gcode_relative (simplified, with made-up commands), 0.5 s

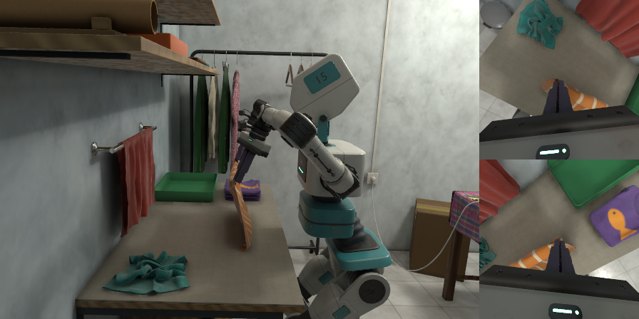R 396 -290 995, 37 0 -93, -62 -74 -25, 2. L 397 112 996, 38 0 -93, 62 -75 25, 2. Base. Camera 398 1457 1349, 0 -98 -20, -100 0 3

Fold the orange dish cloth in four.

T1 G91 G1 X46.7 Y-0.8 Z-38.9 A0.0 B-1.6 C0.0 S5.2
T2 G91 G1 X46.8 Y0.1 Z-39.7 A-0.1 B-1.8 C0.1 S0.0
